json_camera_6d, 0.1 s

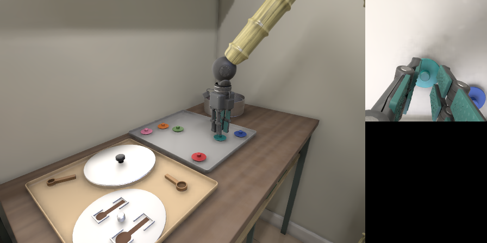R 150 25 832, 1 92 39, 83 -22 50, 25. Base. Camera 408, -1 -92 -40
{"arm": {"position": [0.150, 0.025, 0.832], "rotation": [-0.550, -0.325, 0.769, 0.835, -0.224, 0.503], "gripper": 0.025}, "base": [0.000, 0.000, 0.000]}

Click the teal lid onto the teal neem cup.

{"arm": {"position": [0.150, 0.030, 0.834], "rotation": [-0.550, -0.324, 0.769, 0.835, -0.224, 0.503], "gripper": 0.025}, "base": [0.000, 0.000, 0.000]}
